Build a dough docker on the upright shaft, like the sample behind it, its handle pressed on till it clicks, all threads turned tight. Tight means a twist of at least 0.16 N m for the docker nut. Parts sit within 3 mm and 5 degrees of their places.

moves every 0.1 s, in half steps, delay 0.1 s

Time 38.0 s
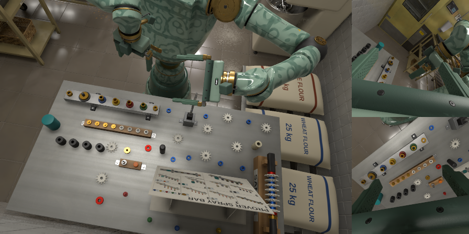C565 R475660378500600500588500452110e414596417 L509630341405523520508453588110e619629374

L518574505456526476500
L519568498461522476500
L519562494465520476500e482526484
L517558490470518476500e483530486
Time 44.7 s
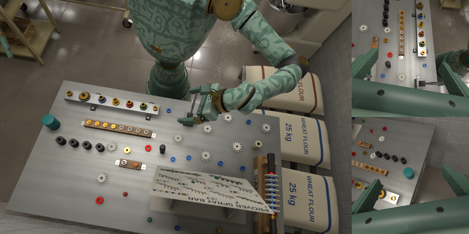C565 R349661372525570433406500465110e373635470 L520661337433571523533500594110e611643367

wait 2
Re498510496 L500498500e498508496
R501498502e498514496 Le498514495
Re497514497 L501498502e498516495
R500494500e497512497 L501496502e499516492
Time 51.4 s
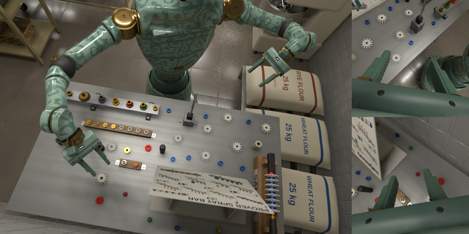C565 R451691285548571448427500432047e404674379 L596691385437571468454500589070e650688462

R469588455498538501500 L476592465
R469588455500538500500 L476590465e480552485
R470590457500536500500 L476590465499498498500
R470590457499536503500 L476592465499496498500
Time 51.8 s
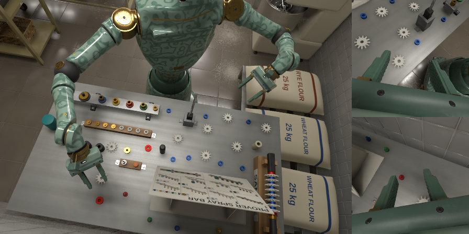C565 R444710275533571438411501454047e405681378 L590711377437570467453499588070e646698460

R470590458499538503500 L476592465
R471590460498536501500 L479590468500496500500
R475588463498530501500 L481586471
R483570477498520501500 L486570482499498498500
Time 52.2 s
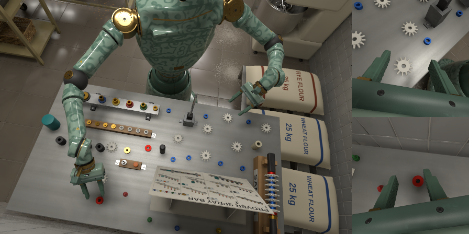C565 R439728267518571432403501476047e412689375 L586728370438570466451499587070e641708456

R491548489498512501500 L494548492
R497524497 L500524500
hold
hold
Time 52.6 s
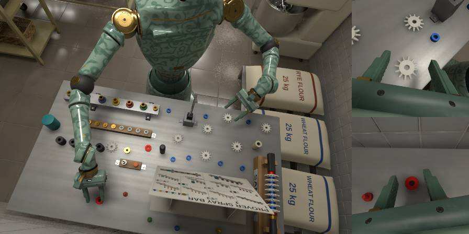C565 R436739263510570430401500486047e417694373 L584740368438571465451500587070e638713455

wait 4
L501498502
hold
hold
R500498500
R500500500
R502510499
R505524498
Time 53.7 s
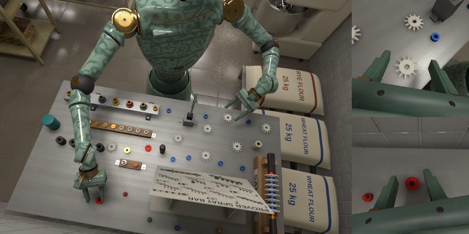C565 R436739263510570430401500486047e417694373 L584739368439571465450500587070e638712456

R505534498
R504536498
R504530500 L498498501
R501522502
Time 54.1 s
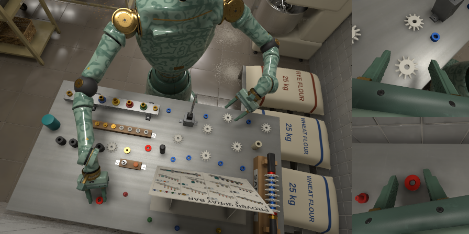C565 R438746262510571430401500486047e420697372 L584739368439571465450500587070e638712456

R501512502
R500504500
hold
hold
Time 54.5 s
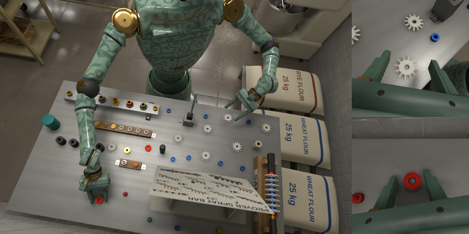C565 R438749262510570430401500486047e422698372 L584739368439571465450500587070e638712456

hold
R498502501
R498504501
R501506502
R501508502
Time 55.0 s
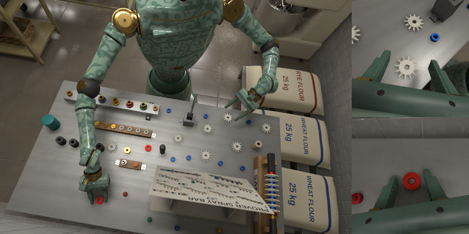C565 R438750262510570430401500486047e422698371 L584739368439571465450500587070e638712456

R501508502
R500500500
hold
hold
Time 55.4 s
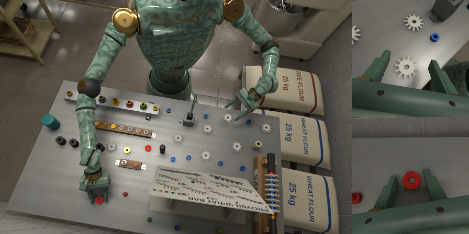C565 R438751262510570430401500486047e422699372 L584739368439571465450500587070e638712456

hold
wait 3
R500498500501500502500
R500496500501500502460
R500496500500500500460
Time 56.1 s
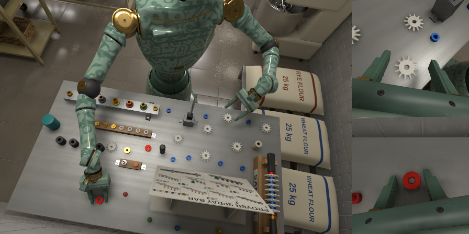C565 R438751262510571430401500486042e422699371 L584739368439571465450500587070e638713456

R501498502500500500469
hold
R500496500
R501480502
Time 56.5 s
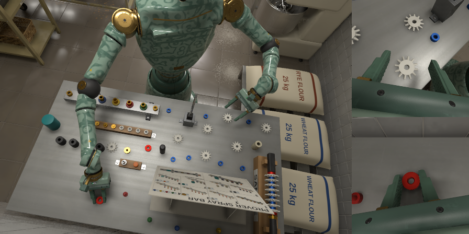C565 R438750262510571430401500486031e422698371 L584739368439571465450500587070e638712456

R505460506500498500500
R521440523500488500500
R543430542500478500500
R557436558500472500500
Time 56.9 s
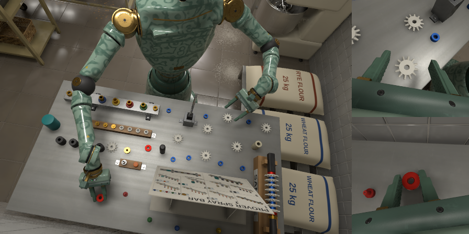C565 R441741265513571431402499480031e418695373 L584739368439571465450500587070e638712456

R565444567502466499500
R569450572501464497500
R572450573501464497500
R572450573502464499500
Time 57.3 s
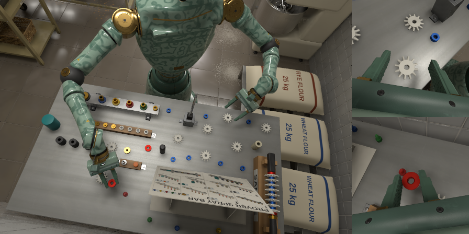C565 R453730278527570434408499461031e407690379 L584739368439571465450500587070e638712456

R572448573502464499500
R570448574502464499500
R569446572502464499500
R570446574502462499500
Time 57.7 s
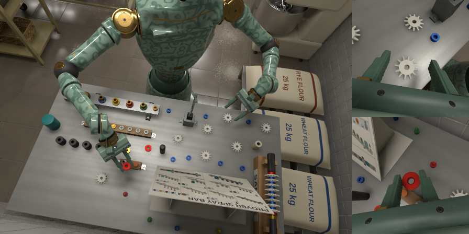C565 R470718296544571445423499436031e402686383 L584739368439571465450500587070e638713456

R570446574501464497500
R568448575501464497500
R568448575502464499500
R570446574502464499500
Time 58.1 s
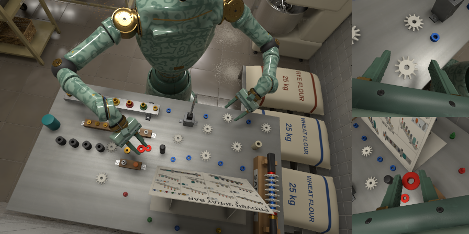C565 R484707312557571459442499418031e401683383 L584739368439571465450500587070e638713456

R570446574500464500500
R568446575500464500500
R567446577501464497500
R567446577501462497500
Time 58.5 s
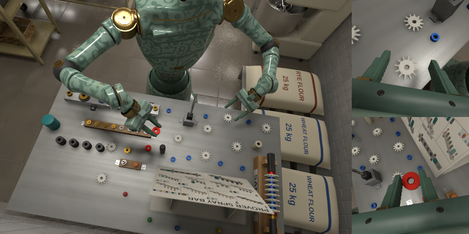C565 R497697326565571473462499407031e404681379 L584739368439571465450500587070e638712456

R567446575502462499500
R567446575502464499500
R567448575500466500500
R564448574500466500500
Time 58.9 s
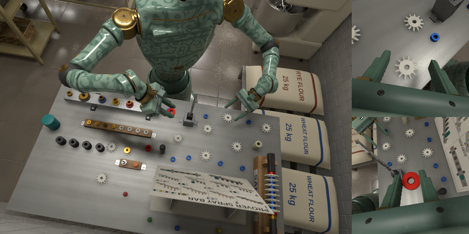C565 R513685344570571494491500400031e412678372 L584739368439571465450500587070e638712456

R560450572502466499500
R548460558501474497500
R532472538499482498500
R516486521
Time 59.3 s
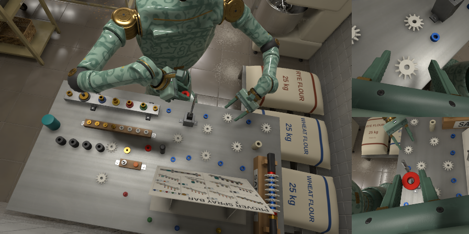C565 R524676357570571508511500401031e424673365 L584739368439571465450500587070e638712456

hold
R498498501
hold
R500498500500498500500
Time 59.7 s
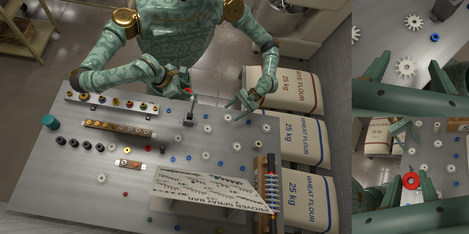C565 R525674359570571510515499401031e426673364 L584739368439571465450500587070e638712456

hold
R510500502500500500500 L500506500
R529502507 L498520501
R543504507 L498534501500498500500
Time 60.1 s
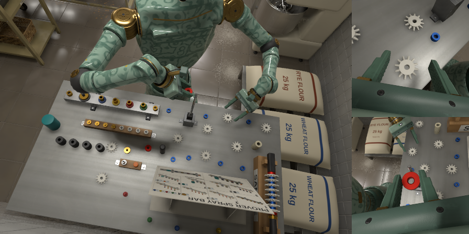C565 R527674359570571511516500401031e427672363 L584740368439571465450500587070e638713456

R545508508 L500542500
R534514507 L499538503
R515520504 L499530503
R501534502 L498520501
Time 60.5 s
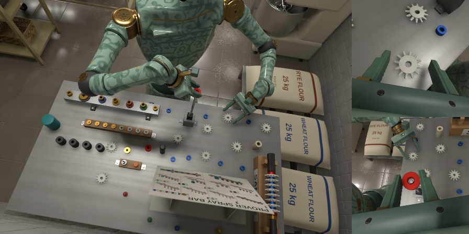C565 R536677361569571511516500401031e434673361 L584749368439571464450500586070e636716457

R498556501
R498578501
R498596501
R499606503 L501498502
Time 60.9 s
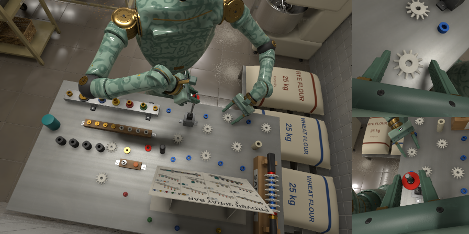C565 R536691361570571511516500401031e432680362 L584751368439571464450500586070e635716457

R499608503
R497608503
R496606502 L500500500
R498592501
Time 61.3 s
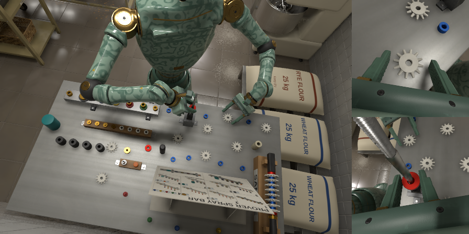C565 R536715361570571511516500401031e428692366 L584751368439571464450500586070e636716457

R499568503
R499540503
R498516501
hold
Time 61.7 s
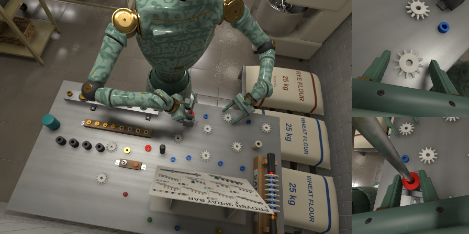C565 R535728361570571511515500401031e427699370 L584751368439571464450500586070e635716457

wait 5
L498500501
hold
R498500501
L500498500
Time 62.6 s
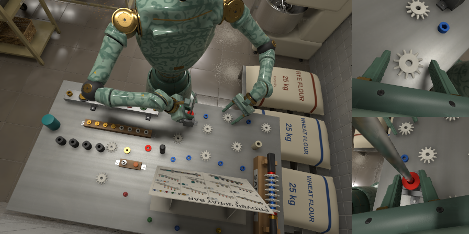C565 R535728361570571511515500401031e427700370 L584751368439571464450500586070e635716457

hold
R499498503 L500502500
L498506501
L499506503
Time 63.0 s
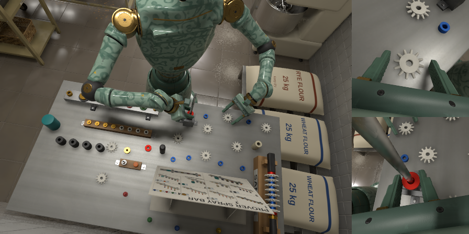C565 R535728361570571511515500401031e427700370 L584751368439571464450500586070e635717457

L501506502
L500508500
L500498500
hold
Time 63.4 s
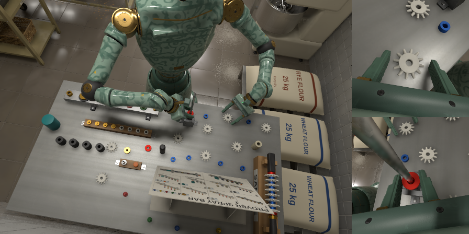C565 R535727361570571510515500401031e427700370 L583752368438570464450500586070e635717457

hold
hold
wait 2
R500500500500500500515
L501498502500498500460
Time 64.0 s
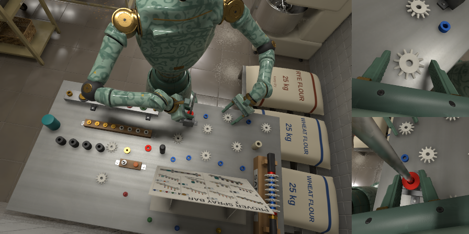C565 R535728361570571511515500401031e426700370 L583752368439571464450500586070e635717457

L501498502500498500460
L500498500500500500460
L498498501500502500490
R496498502 L498496501500500500490
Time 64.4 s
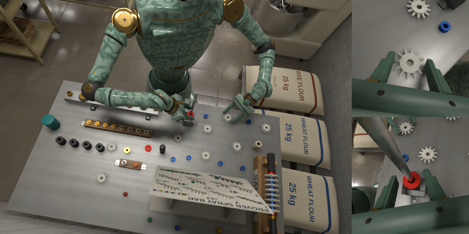C565 R535728361570571511515500401046e427700370 L584751368439571464449500586055e635717457

R484490498 L499480498500500500490
R471484493500502500492 L499460494
R467484471500506500500 L495436478
R476488447500510500500 L488418464
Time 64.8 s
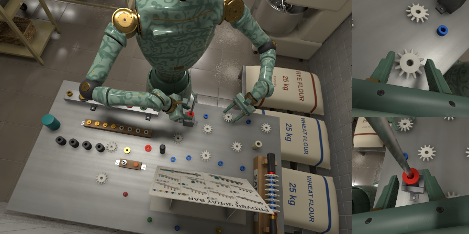C565 R532726360570571510515500401038e424698371 L583747367439571464449500586055e636715456

R509502428500516500500 L476408465500502500500
R541516420500520500500 L463406477
R558520419500522500500 L453408493498504501500
R558520419498522501500 L445408505498506501500
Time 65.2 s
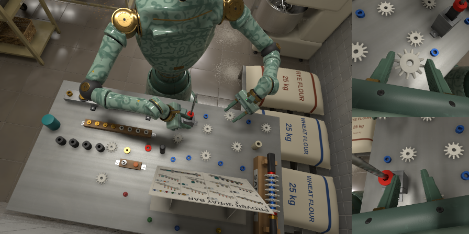C565 R533726346571571503504500400038e427698369 L579729361439571465450500587055e637710445

R558522419498522501500 L441410511e489478450
R558522419497522499500 L441410511501504502500
R560520418497522499500 L441412511501506502500
R561518420498524501500 L440412512498506501500
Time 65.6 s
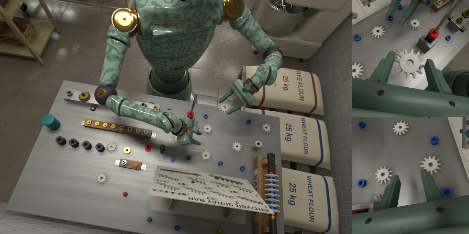C565 R546731328570571492488500401038e443700364 L567709362438571466452500588055e635704434

R568516426498524501500 L440412512498506501500
R573512432497524499500 L440412513501506502500
R580508449496522500500 L442412513501506502500
R581504466496520502500 L444416512e466452443
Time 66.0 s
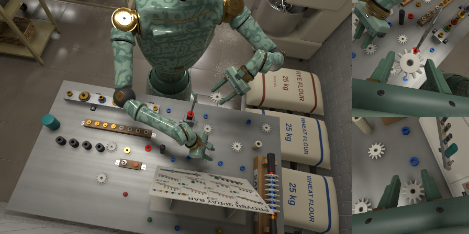C565 R561735312568571481472501404038e463699363 L554691364437571469456500590055e630695421

R561514484498514501500 L457434511498504501500e470462457
R534522493497508499500 L470456507e479472472
R514518498 L484476503500502500500e486486484
Le495496494
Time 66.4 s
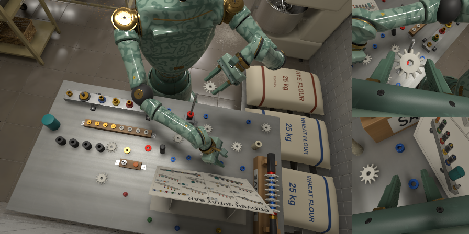C565 R573738307566571474463500407038e480697365 L545676366436571470459500591055e624686411

hold
hold
R499512503 L482500493
R499528503 L462502484
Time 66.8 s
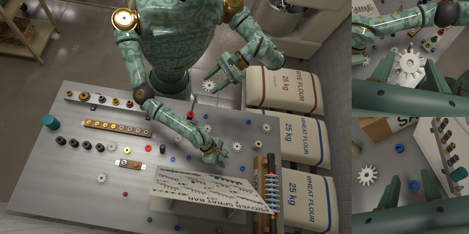C565 R574739307565571473462500407038e480698366 L544675366436571471459500591055e624685411

R497538503 L450506476
R497538503 L453508477
R499534503 L468512488
R501526502 L488520497
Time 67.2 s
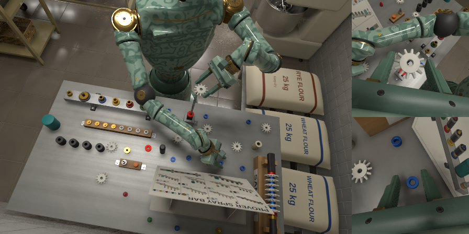C565 R574747307565571473462500407038e481701367 L535677361436571471459500591055e617685405

R502514504 L497538499
L500556500
L500578500e504560524
L501598502
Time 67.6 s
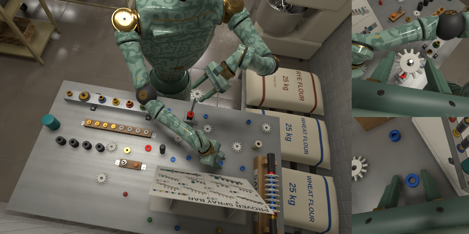C565 R574750307566571473462500407038e483702368 L533685360436571471459500591055e617690407

L501608502
L501608502
L501606502
L501600502
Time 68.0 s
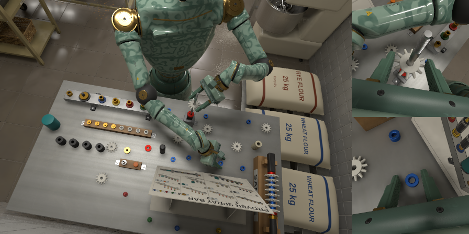C565 R574750307565571473462500407038e483702368 L533707361435571471459500591055e618705414

L501580502e495546533
L500556500
L500528500
hold
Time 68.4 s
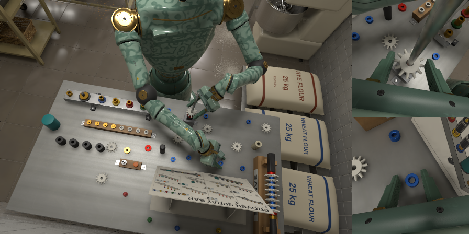C565 R574750307565571473462499407038e483702368 L533725361435571471459500591055e617715422

hold
hold
hold
R500500500500500500462 L503498501500498500515
hold
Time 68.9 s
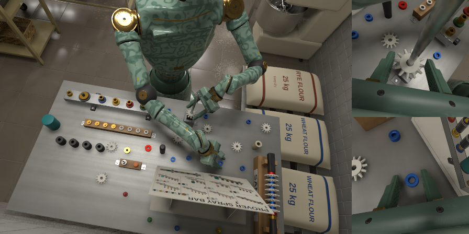C565 R574750307565571473462499407038e483702368 L533726361435571471459500591055e617715422

R498498501
L498500501
R498496501 L501498502
R499478503 L515492509
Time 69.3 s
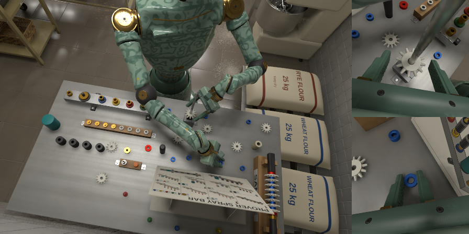C565 R574750307565571473462500407023e482702368 L533726361436571470458500591070e617715422

R495456504500498500500 L531482515
R483434516500492500500 L553470525
R467420528500488500500 L569458533
R452416539502482499500 L575448535
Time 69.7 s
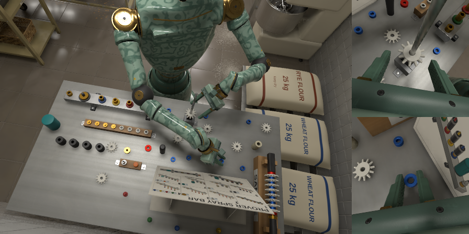C565 R572742309566571474464499407023e477700366 L540723364436571470458500591070e623713426

R442420548503478501500 L573444535
R441420550503476501500 L573440535
R442422552503476501500 L575440536
R441420550502476499500 L573440535e539464544
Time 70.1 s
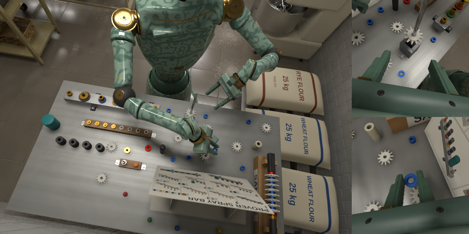C565 R562726316568571482475499403023e459694361 L554713370436571470458500591070e635705435

R440420551502476499500 L567442533500502500500e533466540
R440420551502476499500 L553454527
R440422551503476501500 L537470519
R439420549503476501500 L519484509
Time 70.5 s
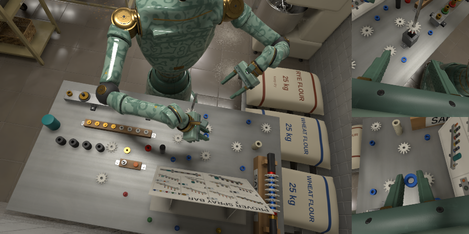C565 R549710327571571493492499400023e444687360 L569700377436571470458501591070e642698444

R442418552502476499500
R446418555502478499500
R451420561503482501500
R463422569502488499500
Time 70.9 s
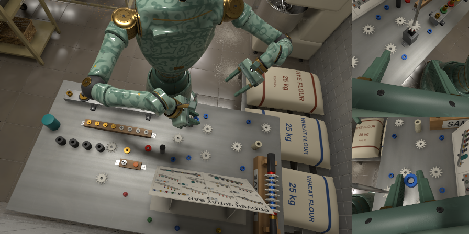C565 R535691340570571507510499401023e433679361 L573698379436571471459500591070e643696445

R478428573500492500500e485476505
R499442572
R518462564502500499500
R528486544502502499500
